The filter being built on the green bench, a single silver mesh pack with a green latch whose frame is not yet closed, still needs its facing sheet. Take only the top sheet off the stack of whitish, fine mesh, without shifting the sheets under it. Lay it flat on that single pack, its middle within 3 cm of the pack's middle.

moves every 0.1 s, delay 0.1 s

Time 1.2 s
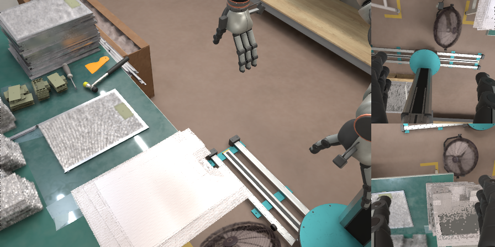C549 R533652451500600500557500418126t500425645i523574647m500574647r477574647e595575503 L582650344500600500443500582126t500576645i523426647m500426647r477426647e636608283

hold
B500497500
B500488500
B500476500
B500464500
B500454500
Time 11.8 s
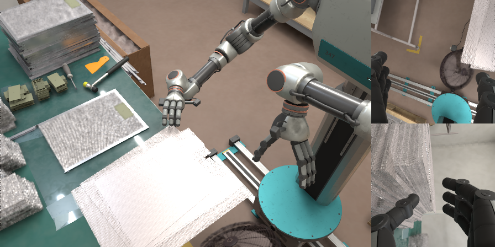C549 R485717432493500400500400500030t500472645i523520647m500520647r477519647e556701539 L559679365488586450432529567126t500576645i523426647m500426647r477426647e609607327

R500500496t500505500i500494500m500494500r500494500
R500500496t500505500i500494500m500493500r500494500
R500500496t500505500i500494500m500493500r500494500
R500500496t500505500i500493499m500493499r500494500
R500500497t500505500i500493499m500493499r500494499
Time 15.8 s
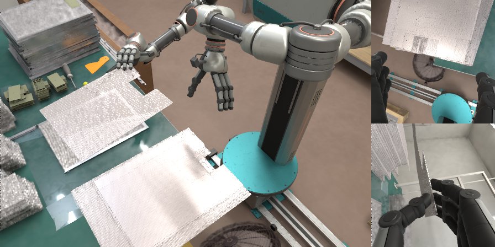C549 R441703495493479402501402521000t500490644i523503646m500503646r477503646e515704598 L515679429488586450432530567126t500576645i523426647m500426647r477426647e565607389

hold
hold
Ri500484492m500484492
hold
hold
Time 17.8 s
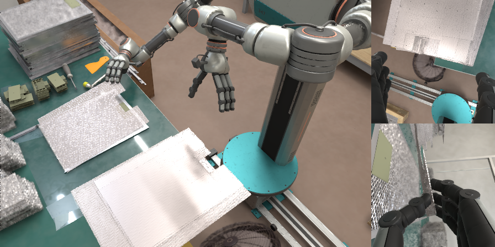C549 R419740516480507402498400494000t500490644i523503646m500503646r477503646e504700592 L516679428488586450432529567126t500576645i523426647m500426647r477426647e565607389

R498523504518501497500
R499519502519500497500
R500517501518500497500
R500514501516500497500
R500510501512500497500i500487493
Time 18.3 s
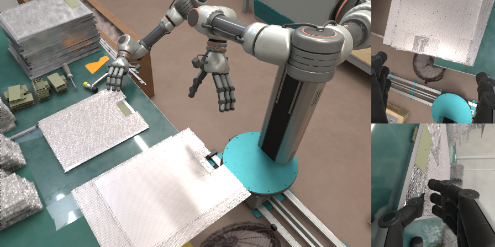C549 R419752518481540410492408461000t500488645i523501646m500502646r477502646e501695598 L516679428488586450432529567126t500576645i523426647m500426647r477426647e565607389

R500506501509500498500
R501503500
hold
hold
hold
R499500499509500498500t500514493i500494497m500493496r500493497
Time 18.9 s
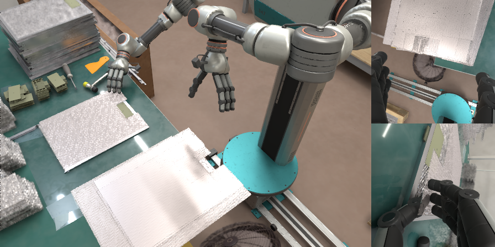C549 R419753518482544412491410457000t500487645i523501646m500502646r477502646e499693600 L516679428488586450432529567126t500576645i523426647m500426647r477426647e565607389

R499499498517500497500t500499500i500499500m500499500r500499500
R500498498520500496500i500501500m500501500r500501500
R500499498520500496500t500501499i500502500m500502500r500502500
R500500499519500496500t500503499i500502500m500502500
R500500500518500496500t500504498i500501499m500500499r500500499
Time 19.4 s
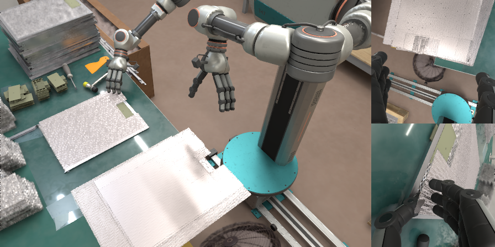C549 R419753517484567428486426434011t500479647i523506647m500507647r477508647e489679604 L516679428488586450432530567126t500576645i523426647m500426647r477426647e565607389

R500501503515500496500t500499497i500510499m500510499r500509499
R501502506513499496500t500495497i500517499m500513498r500513498
R501501508510499497500t500488497i500517499m500522498r500516498
R501498510507500498500t500484498i500518500r500517499
R503496513t500484499i500509501m500509501r500510501
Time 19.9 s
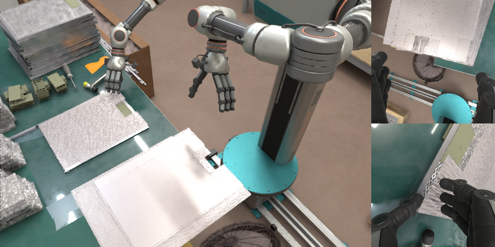C549 R419753520488582443483442420035t500473644i523524646m500525646r477523646e483670604 L516679428488586450432530567126t500576645i523426647m500426647r477426647e565607389

R504495515r500504501
R503489518t500500501i500500501m500499501r500500501
R504482521500499500500t500506501i500499500
R504473524t500508501m500499500r500499500
R505466526
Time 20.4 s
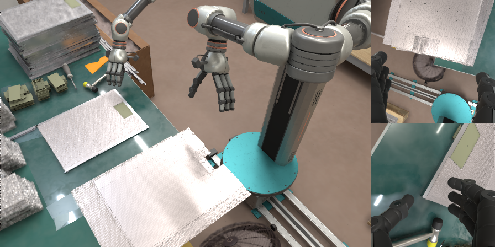C549 R422747530488583445483444419048t500465644i523530647m500530646r477530647e485662614 L516679428488586450432529567126t500576645i523426647m500426647r477426647e565607389

R505464526
R505465524
R504472519
R502481513
R501490506
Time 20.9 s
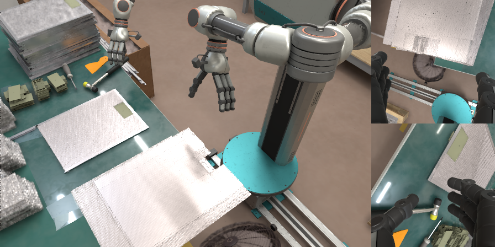C549 R424729542488583445483444419044t500469645i523530647m500530646r477530647e489649625 L516679428488586450432529567126t500576645i523426647m500426647r477426647e565607389

hold
hold
hold
hold
hold
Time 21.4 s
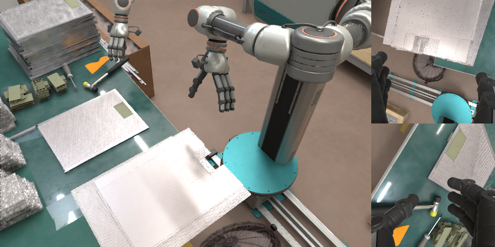C549 R424728543489583445483444419043t500469645i523530647m500530646r477530647e489648626 L516679428488586450432529567126t500576645i523426647m500426647r477426647e565607389

hold
hold
hold
hold
hold
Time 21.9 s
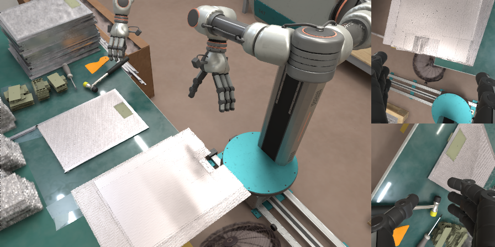C549 R424728543489583445483444419043t500469645i523530647m500530646r477530647e489648626 L516679428488586450432529567126t500576645i523426647m500426647r477426647e565607389

done
